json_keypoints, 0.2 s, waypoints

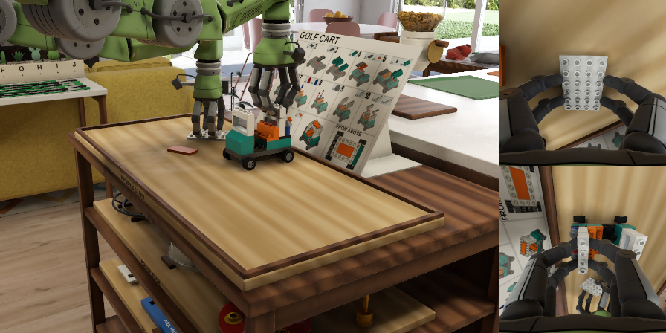R 642 -8 132, 0 0 -100, -100 -4 0, 9, tips 18 -12 146, 18 13 147, -18 12 146, -18 -13 146. L 596 206 27, 0 0 -100, 65 76 0, 55, tips 18 35 135, 18 -36 135, -18 -35 135, -18 35 135. Base. Camera -13 -950 404, 50 80 -34, 85 -53 1
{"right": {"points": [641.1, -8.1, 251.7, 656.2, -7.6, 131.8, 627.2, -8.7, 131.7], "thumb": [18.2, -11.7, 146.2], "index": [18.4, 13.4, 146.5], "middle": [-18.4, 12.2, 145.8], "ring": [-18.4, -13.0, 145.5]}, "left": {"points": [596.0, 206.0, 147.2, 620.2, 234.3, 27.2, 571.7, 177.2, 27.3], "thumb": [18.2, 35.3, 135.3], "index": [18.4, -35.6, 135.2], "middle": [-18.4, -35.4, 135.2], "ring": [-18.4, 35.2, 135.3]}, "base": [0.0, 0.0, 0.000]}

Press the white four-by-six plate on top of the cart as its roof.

{"right": {"points": [639.8, -7.8, 242.9, 650.1, -7.5, 123.0, 630.1, -8.3, 122.9], "thumb": [17.7, 10.3, 135.1], "index": [19.4, -19.6, 127.6], "middle": [-17.4, -17.8, 128.9], "ring": [-17.4, 16.0, 129.5]}, "left": {"points": [596.1, 206.3, 146.3, 620.5, 234.9, 26.2, 571.6, 177.3, 26.3], "thumb": [18.2, 35.0, 135.3], "index": [18.4, -35.6, 134.7], "middle": [-18.4, -35.7, 134.9], "ring": [-18.4, 35.5, 135.4]}, "base": [-0.2, 0.1, 0.000]}
